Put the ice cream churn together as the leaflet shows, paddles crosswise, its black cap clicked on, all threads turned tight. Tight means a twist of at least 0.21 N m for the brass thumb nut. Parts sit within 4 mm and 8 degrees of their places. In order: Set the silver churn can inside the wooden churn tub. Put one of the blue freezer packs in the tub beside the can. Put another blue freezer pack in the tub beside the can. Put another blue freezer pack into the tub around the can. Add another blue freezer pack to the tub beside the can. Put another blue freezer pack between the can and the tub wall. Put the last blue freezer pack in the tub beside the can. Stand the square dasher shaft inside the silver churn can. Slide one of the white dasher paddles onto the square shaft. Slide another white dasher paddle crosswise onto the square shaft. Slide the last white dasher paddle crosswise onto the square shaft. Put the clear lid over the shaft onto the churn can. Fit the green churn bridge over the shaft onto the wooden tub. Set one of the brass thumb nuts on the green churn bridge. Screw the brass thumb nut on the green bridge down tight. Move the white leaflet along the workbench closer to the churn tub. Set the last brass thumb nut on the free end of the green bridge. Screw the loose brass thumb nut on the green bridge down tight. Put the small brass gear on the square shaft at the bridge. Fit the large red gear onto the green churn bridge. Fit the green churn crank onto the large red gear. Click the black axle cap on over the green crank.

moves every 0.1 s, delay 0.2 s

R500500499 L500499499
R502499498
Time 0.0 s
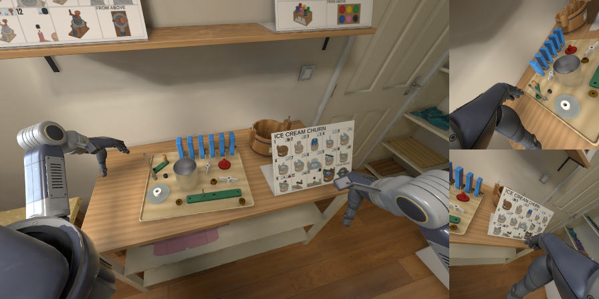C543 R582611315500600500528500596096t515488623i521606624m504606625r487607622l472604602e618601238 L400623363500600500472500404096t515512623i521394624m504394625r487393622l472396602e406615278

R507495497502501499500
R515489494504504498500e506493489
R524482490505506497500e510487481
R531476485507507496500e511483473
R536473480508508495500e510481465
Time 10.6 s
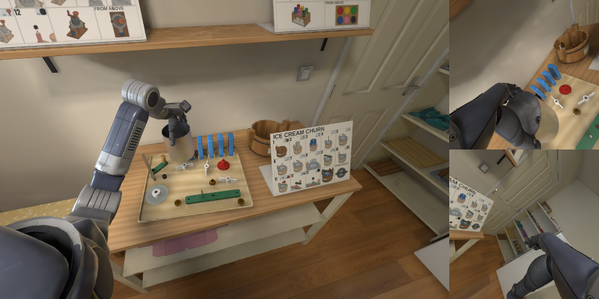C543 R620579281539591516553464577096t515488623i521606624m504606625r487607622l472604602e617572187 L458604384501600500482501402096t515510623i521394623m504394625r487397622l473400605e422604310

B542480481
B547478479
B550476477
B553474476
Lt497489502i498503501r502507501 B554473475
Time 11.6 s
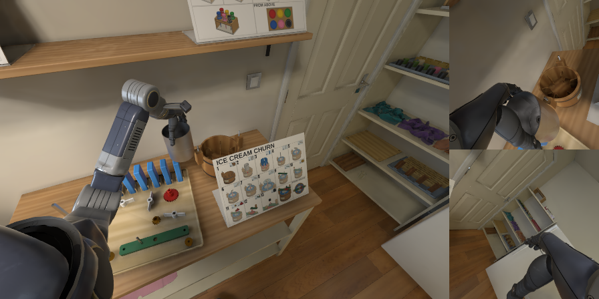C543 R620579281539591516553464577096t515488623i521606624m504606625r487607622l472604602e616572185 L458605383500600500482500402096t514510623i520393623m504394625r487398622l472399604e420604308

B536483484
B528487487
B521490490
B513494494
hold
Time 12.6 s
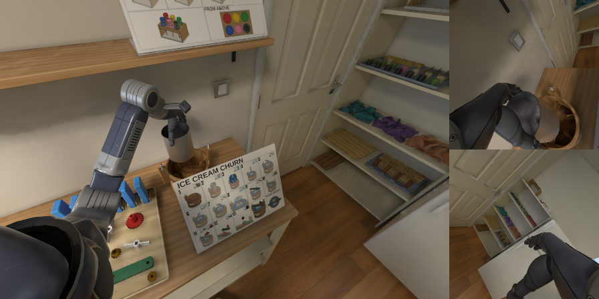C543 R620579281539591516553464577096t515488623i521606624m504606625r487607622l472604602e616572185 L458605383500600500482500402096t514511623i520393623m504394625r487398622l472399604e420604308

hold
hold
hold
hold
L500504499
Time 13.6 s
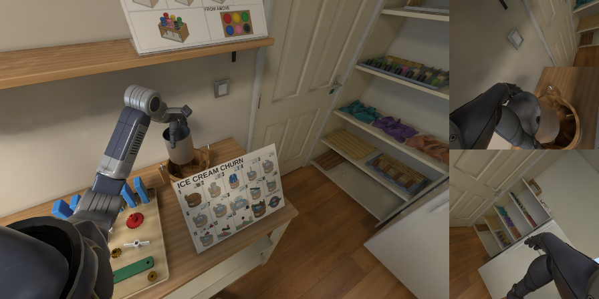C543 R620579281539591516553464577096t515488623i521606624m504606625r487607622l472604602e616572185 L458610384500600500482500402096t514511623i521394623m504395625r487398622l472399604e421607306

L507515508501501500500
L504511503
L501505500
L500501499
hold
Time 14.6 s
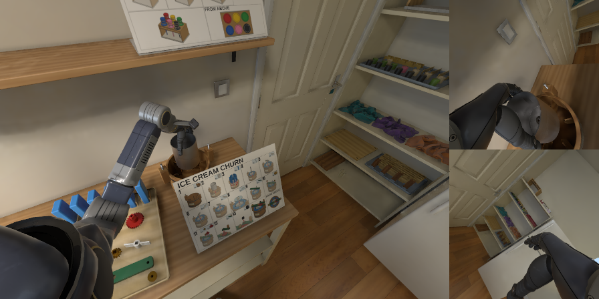C543 R620579281539591516553464577096t515488623i521606624m504606625r487607622l472604602e616572185 L461622388500600501481501402096t515510623i521393622m504395625r487398622l472399604e424612304

L499515497
L500514498
L500514499
L500513499e499504494
L499513499
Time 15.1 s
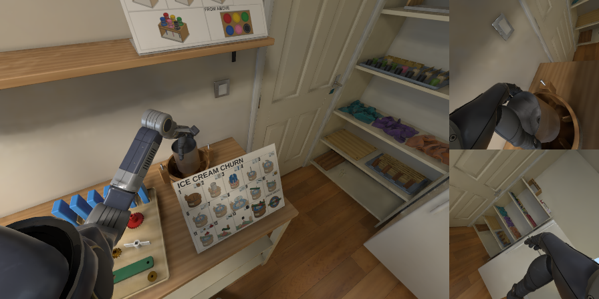C543 R620579281539591516553464577096t515488623i521606624m504606625r487607622l472604602e616572185 L461629387500600501481501402096t516510623i520393622m504394625r487398622l472399604e425615300

L499513498
L500513498t496490501m500512501r502506501
L500513499
L500513499
L499513499
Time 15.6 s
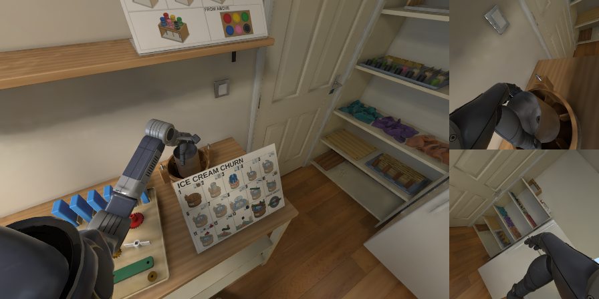C543 R620579281539591516553464577096t515488623i521606624m504606625r487607622l472604602e616572185 L461637387500600501481501402096t516510623i520393622m504394625r487398622l472399604e426618297

L499516499
L500520498
L500522498
L500522499
L500516499t495492501i500503501m501514501
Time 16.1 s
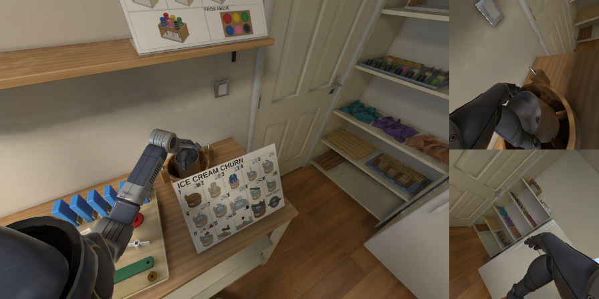C543 R620579281539591516553464577096t515488623i521606624m504606625r487607622l472604602e616572185 L461647387500600501481501402096t516508623i520392622m504393625r487397622l472399604e427621293

L500510499t496494501m501511501r502506501l500499500
L499503499t499498500i500501500m500504500r501502500
Lt501500500i500499499m500499499r500499500
Lt501501500i500497498m499498499r500498500l500499499
Lt500503500i500496498m500497498r500497499l500498499
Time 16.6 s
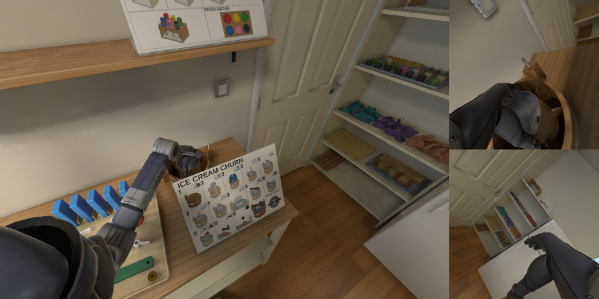C543 R620579281539591516553464577096t515488623i521606624m504606625r487607622l472604602e616572186 L461655388500600501481501402096t515510623i521393622m504393625r487397622l472399604e429623291

Lt500503500i499495498m500496498r500496498l500497499
L500498499t500512494i500488492m500490493r500491495l500488492
L500493499t499513492i500490494m500493496r500490495
L499487500t498512492i501495497
L499479500t499503498i500502502e493493508
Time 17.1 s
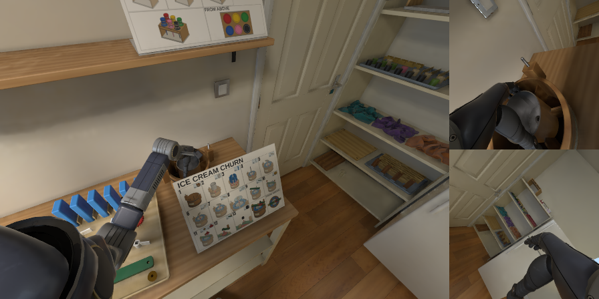C543 R620579281539591516553464577096t515488623i521606624m504606625r487607622l472604602e616572186 L461654387500600501481501402096t516520619i521382616m504385620r487388618l472391599e429623291

L500474499t500497501i500505504m500501500r500499499
L499478498499500500500t501496502
L499484499
L500491499
L500497499
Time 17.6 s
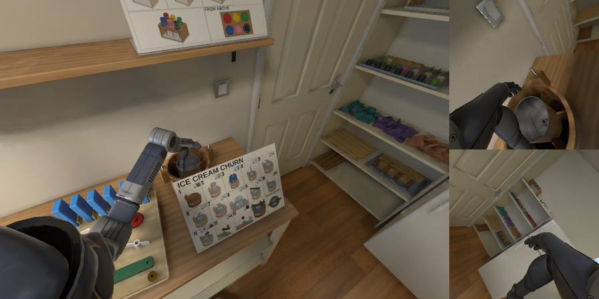C543 R620579281539591516553464577096t515488623i521606624m504606625r487607622l472604602e616572186 L461644387500600500481500402096t515524617i521384618m504383619r487383616l472386595e426620294

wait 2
Lt500499500m500501500
Lt500497502i498503502m500517502r500508502l500501501
Lt501494504i496506504m500552491r500535502l501521510
Lt501492505i495509505m502566467r502570476l504557505
Lt500491504i497508504m502547458r503564457l507570476
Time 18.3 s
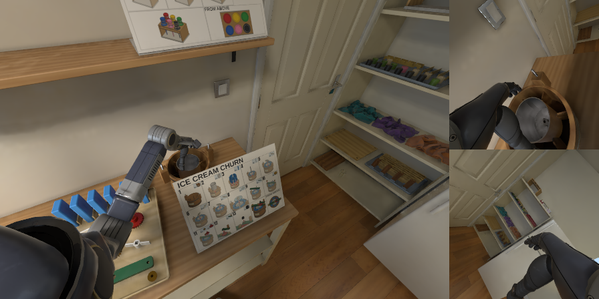C543 R620579281539591516553464577096t515488623i521606624m504606625r487607622l472604602e616572186 L461642387500600500481500402096t515522618i520385618m504388620r487385616l472386596e426619295

Lt499494502i498505502m502520470r503535453l505548455
Ll503516462
Lm500502494l500501483
Lm500501495r500499497
L498498499r500500498l501500498
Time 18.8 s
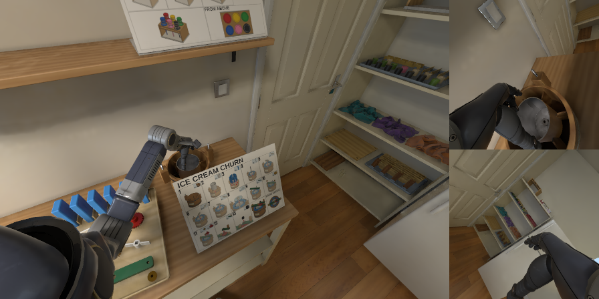C543 R620579281539591516553464577096t515488623i521606624m504606625r487607622l472604602e616572186 L461642387500600500481500402072t515512623i515394624m506455579r490460570l478461565e426619295

L494495497500499500500r500500498
L487492493500496500500t500489502i500506502
L476493486500492500500t500483502i500512502
L465495480500488500500t500485501i500512501
L458497477500486500500t500496500i500511500
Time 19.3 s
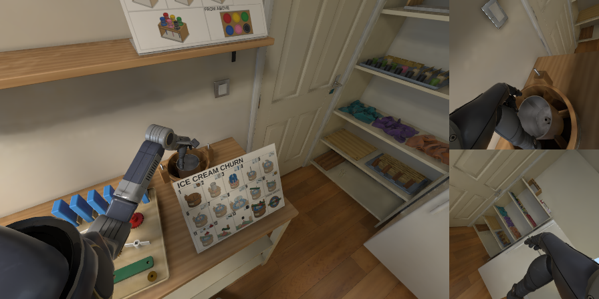C543 R620579281539591516553464577096t515488623i521606624m504606625r487607622l472604602e616572186 L458641386500600500483500401068t515509623i515395624m506456574r490460566l479461560e425620294

L455498476500486500500t500498500i500503500
L455498476500486500500t500498500
L455498476499485500500t500490500i500505501m500500499r500499499l500500499e497506479
L455498476499485500500t500499500i500503500m501500500r500499500l500499500
L456499477500486501500t501490500i501511500m500500499r500500499l500500499
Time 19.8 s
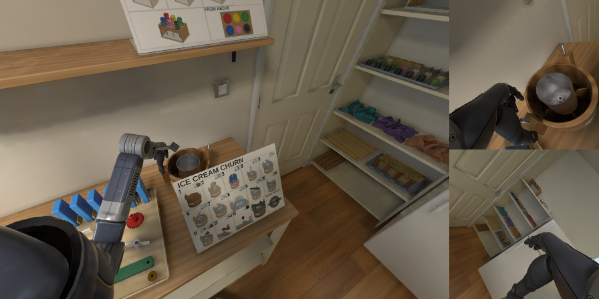C543 R620579281539591516553464577096t515488623i521606624m504606625r487607622l472604602e616572186 L436639374500600501509501400048t515495625i515409626m506456574r490460566l479461560e425626281

L459500478500487501500t500504500i500499499
L465502481499489500500m500500501r500500501l500500501
L478507488499493500500m500500501r500500501
L490510494500496500500
hold
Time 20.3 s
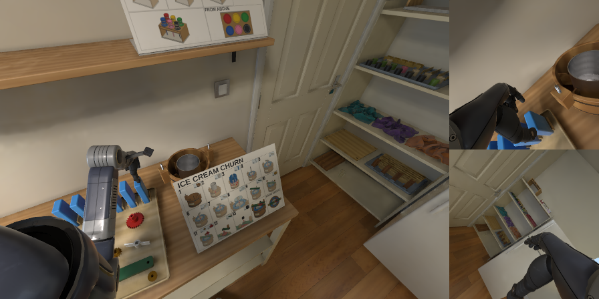C543 R620579281539591516553464577096t515488623i521606624m504606625r487607622l472604602e616572186 L413639363500600500534500406042t515492625i515414625m506456573r490460565l479461559e426629272

L499501499
hold
hold
L500506499500499501500
L500512499
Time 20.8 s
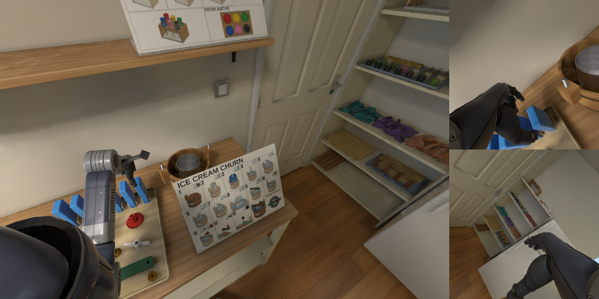C543 R620579281539591516553464577096t515488623i521606624m504606625r487607622l472604602e616572186 L411642361500600500537500407045t515495625i515412625m506456574r490460566l478461560e427630270

L500515499500499500500
L500516499
L500515499500499500500
L500512499t500497500i500505500
L500507499i500506500
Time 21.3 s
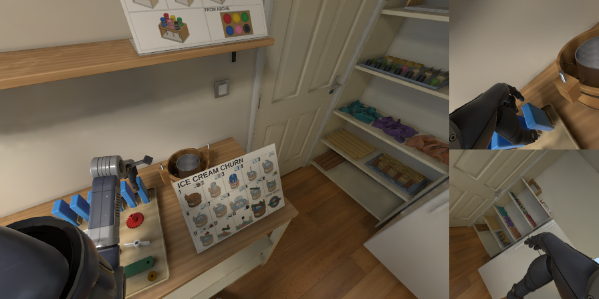C543 R620579281539591516553464577096t515488623i521606624m504606625r487607622l472604602e616572186 L411649361500600500539500408045t515495625i515412625m506456574r490460566l478461560e430632268

Lt500497500i500506500
Lt500497500i500505500
L499499499t500497500i500505500
Li499500500
Lt500497500i500499500
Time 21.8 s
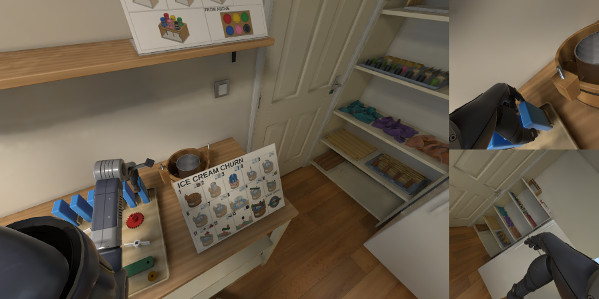C543 R620579281539591516553464577096t515488623i521606624m504606625r487607622l472604602e616572186 L411652361500600500539500408038t515491625i515419625m506456574r490460566l478461560e432632267

Lt500497500
Lt500496500
Lt500496500
Lt500496500
Li500504500
Lt501490499i501512499m500500498r500500498l501500498
Lt502482497i502520497m500500497r500500497
Lt502479496i502521497m500500497r500500497l501500497
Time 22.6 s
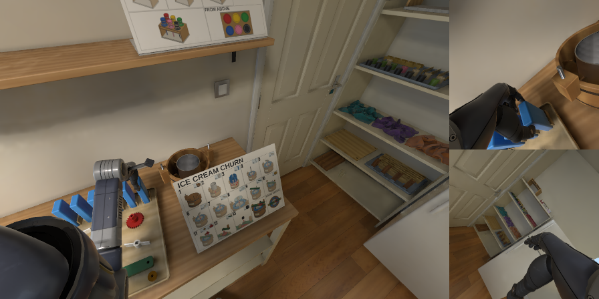C543 R620579281539591516553464577096t515488623i521606624m504606625r487607622l472604602e616572186 L411652361500600500539500408032t515485625i515419625m506456574r490460566l478461560e432632267

Lt501477495i502523496m500500497r500500497
Lm500500497r500500497l501500498
Lm500500497r500500497l500500498
Lm500500497r500500497l500500498
hold
Lm500500497r500499497l500499498
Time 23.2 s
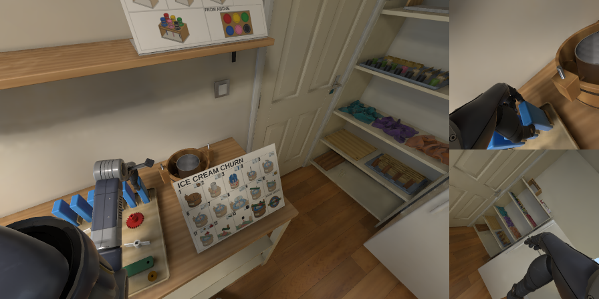C543 R620579281539591516553464577096t515488623i521606624m504606625r487607622l472604602e616572186 L411652361500600500539500408030t515484624i515421625m506456569r490460561l479460556e432632267

L500498499
L500492499m500500497r500499498l500499498
L499482499e488496506
L499468499e481492511
L500456501500501500500m500499499r500499499l500499499
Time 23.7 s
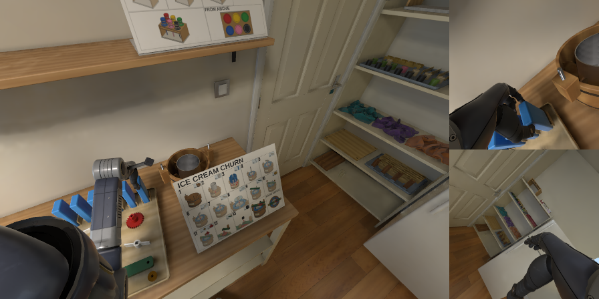C543 R620579281539591516553464577096t515488623i521606624m504606625r487607622l472604602e616572186 L411649361500600500539500408030t515484624i515421625m506456564r490459557l478459552e432632267

L503453507500506500500
L506458514500511500500
L509468519500515500500r499499499
L510478522500517500500
L510485523500518499500
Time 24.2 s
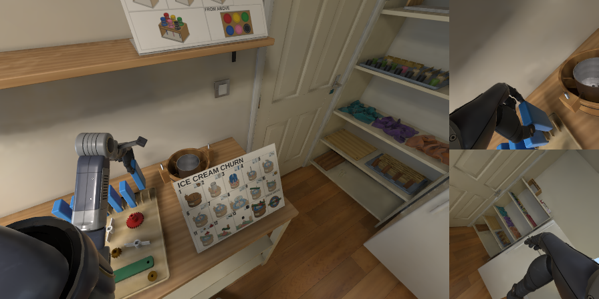C543 R620579281539591516553464577096t515488623i521606624m504606625r487607622l472604602e616572186 L413628366499600500528500404031t515484624i515421625m506455563r490458556l478458551e420625278

L511489523500518499500
L511491522501518500500
L510492522501518500500
L510493522500518500500e493481518
L511493523501518500500e494480519
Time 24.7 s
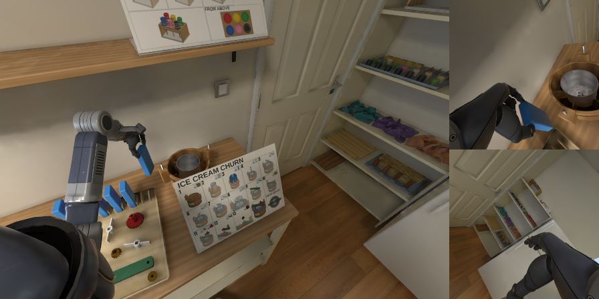C543 R620579281539591516553464577096t515488623i521606624m504606625r487607622l472604602e616572186 L419621379500600500494500400031t515484624i515421625m506455563r490458556l478458551e413615289

L510493523501518499500
L511493522500517499500
L512492521500517500500
L513492521501518500500
L515493519501518500500
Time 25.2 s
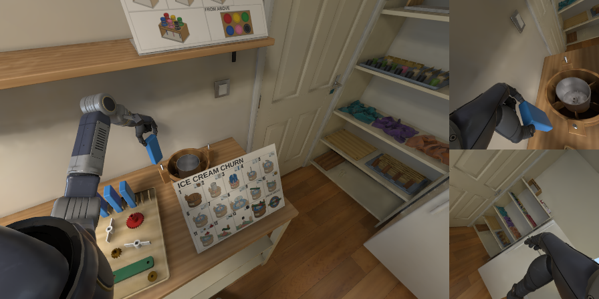C543 R620579281539591516553464577096t515488623i521606624m504606625r487607622l472604602e616572185 L425618392500600499460499408031t515484624i515421625m506455563r490458556l478458551e411604301

L517493517501518500500
L521492514501518500500
L525492510501517500500
L532492504500516500500
L536494498500515500500
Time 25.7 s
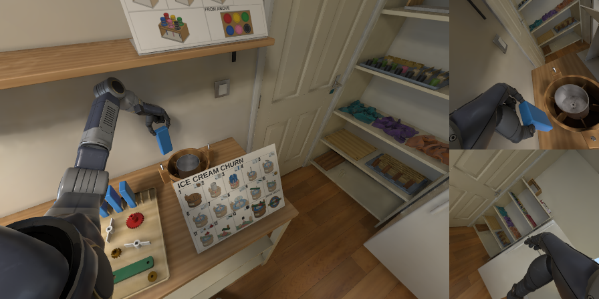C543 R620579281539591516553464577096t515488623i521606624m504606625r487607622l472604602e616572185 L435615402500600500431500428031t515484624i515421625m506455563r490458556l478458551e416592313

L528499497501511500500
L516504497501507500500
L507504497
L501502498
hold
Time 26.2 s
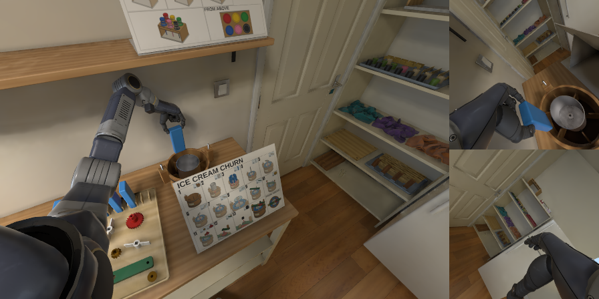C543 R620579281539591516553464577096t515488623i521606624m504606625r487607622l472604602e616572185 L449615403499600500417500444031t515484624i515421625m506455563r490458556l478458551e422589319

hold
hold
hold
hold
L500499498
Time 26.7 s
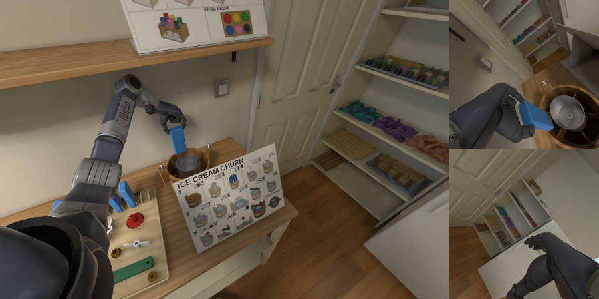C543 R620579281539591516553464577096t515488623i521606624m504606625r487607622l472604602e616572185 L449615403499600500417500444031t515484624i515421625m506455563r490458556l478458551e422590318

hold
hold
hold
L500503498500502499500
L499508498500503499500
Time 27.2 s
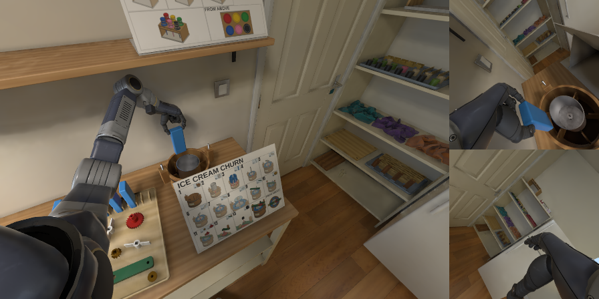C543 R620579281539591516553464577096t515488623i521606624m504606625r487607622l472604602e616572185 L449615402499600500417500444031t515484624i515421625m506455563r490458556l478458551e422590318

L499511498500502499500
L500511498
L500511499
L500513499
L500520498e499507496
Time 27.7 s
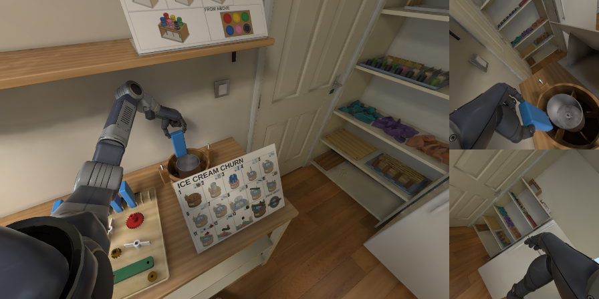C543 R620579281539591516553464577096t515488623i521606624m504606625r487607622l472604602e616572185 L449621402501600500416501446031t515484624i515421625m506455563r490458556l478458551e423592318

L499526499
L499528499
L500529499501500500500
L500530499
L500530499
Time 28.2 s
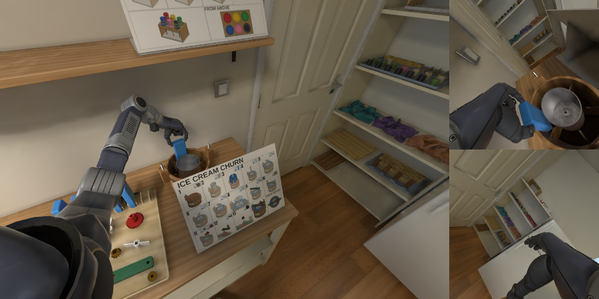C543 R620579281539591516553464577096t515488623i521606624m504606625r487607622l472604602e616572185 L449634402501600500416501446031t515484624i515421625m506455563r490458556l478458551e423596316

L500524499
L500518498
L499512499
L499508499t501484497i502518497r500499500
Lt500494500i500506500r500499500
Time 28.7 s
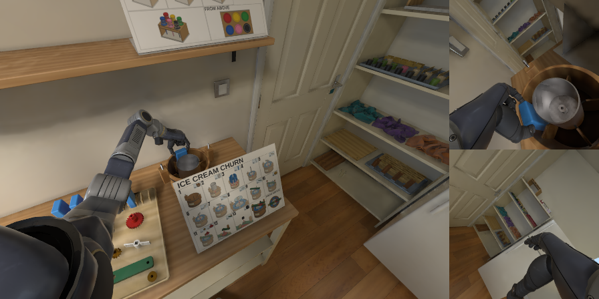C543 R620579281539591516553464577096t515488623i521606624m504606625r487607622l472604602e616572185 L449648402501600501416501446031t515484624i515421625m506455563r490458556l478458551e426600314

L500498498t500501500i500499500r500501500
Lt500502500i500498500r500501500
Lt500503500i500497500
Lt500504500i500496500
Lt500506500i500495500m500501505r500500503l501502502
Lt500504500i500498500m500501506r500501504l500501503
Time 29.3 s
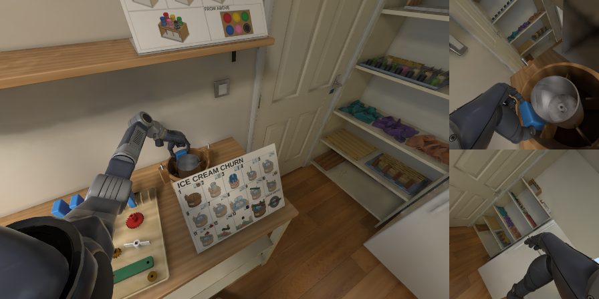C543 R620579281539591516553464577096t515488623i521606624m504606625r487607622l472604602e616572185 L449650402501600501416501446035t515487624i515418626m506455563r490458556l478458551e426601314

L500495499m500500506r500501507l501502506
L500486499m500500506
L497477496500498500500m500500505r500500504l500500503
L492469492500495500500m500500504r500500502l500500502
L487471486500490500500t500503500i500497500m500500502r500500502e484506487
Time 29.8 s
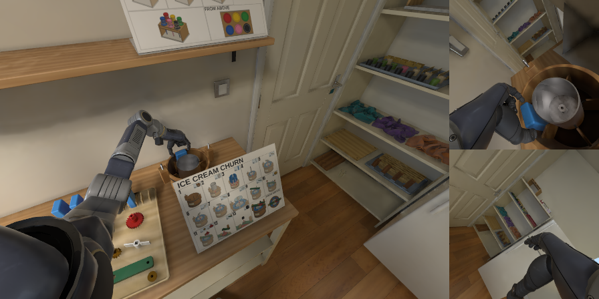C543 R620579281539591516553464577096t515488623i521606624m504606625r487607622l472604602e616572185 L449647402501600501416501446041t515492625i515414626m506456570r490459563l479461557e426600314

L481482481499485500500e482513479
L477492478499482500500l501500501
L476497478500482500500
L477499478500482500500
L477501478499482500500
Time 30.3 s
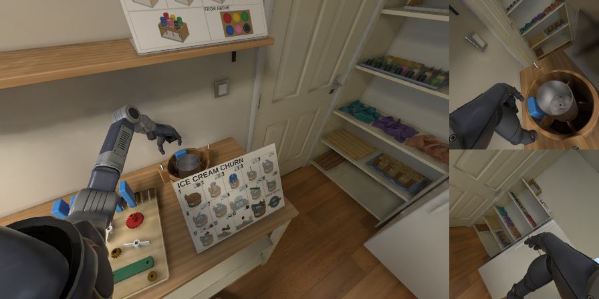C543 R620579281539591516553464577096t515488623i521606624m504606625r487607622l472604602e616572186 L441635395500600501430501429045t514494625i515412626m506456574r490459565l479461559e418606305

L477501478499482500500
L477501478500482500500
L477501477500482500500
L476501477499482500500
L476501478499481500500
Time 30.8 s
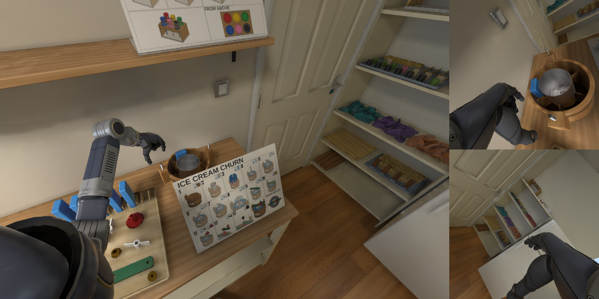C543 R620579281539591516553464577096t515488623i521606624m504606625r487607622l472604602e616572186 L428636383500600501459501409046t515495625i515412626m506456574r490459566l479461559e416617290

L477501478500481500500
L477501478500482501500
L477501478499482501500
L477501478499482500500e505507484
L476502477499482500500e505506484
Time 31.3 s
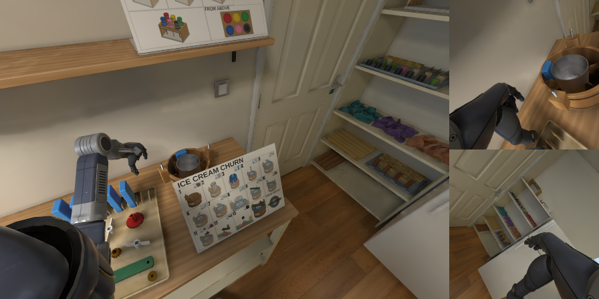C543 R620579281539591516553464577096t515488623i521606624m504606625r487607622l472604602e616572186 L415637371500600501494501400046t515495625i515412626m506456574r490459566l479461559e420624279

L476502477500482500500
L477503478500482500500
L481506482499485500500
L487510488499490500500
L493510493500495500500
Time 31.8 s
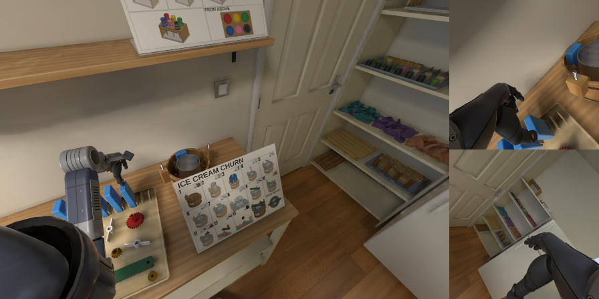C543 R620579281539591516553464577096t515488623i521606624m504606625r487607622l472604602e616572186 L402638359500600500529500404046t515495625i515412626m506456574r490459566l479461559e424629271

hold
hold
hold
L500506499500499501500
L499513499500498501500
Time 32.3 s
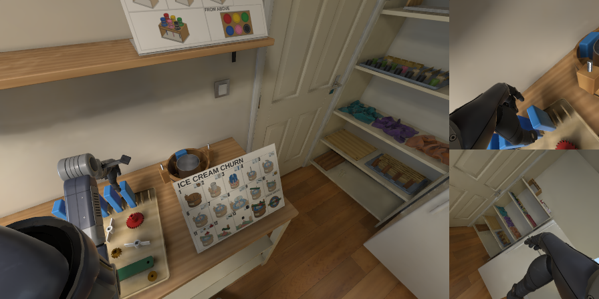C543 R620579281539591516553464577096t515488623i521606624m504606625r487607622l472604602e616572186 L398642356500600500538500407046t515495625i515412626m506456574r490459566l479461559e427630268

L499516500500498500500
L500516500
L500515499500499500500
L499512498t500497500i500503500
L499507498t500496500i500504500
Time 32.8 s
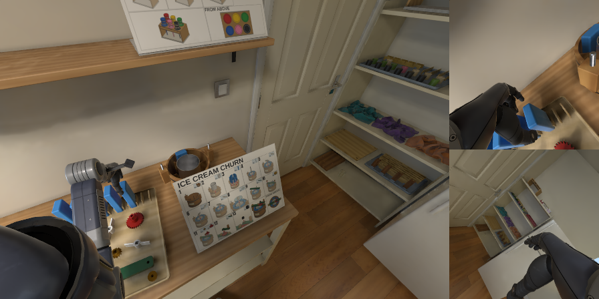C543 R620579281539591516553464577096t515488623i521606624m504606625r487607622l472604602e616572186 L398648356500600500540500408046t515495625i515412626m506456574r490459566l479461559e430632267

Li500504500
Lt500497500i500504500
Lt500497500i500504500
Lt500497500i500504500
Lt500497500i500505500
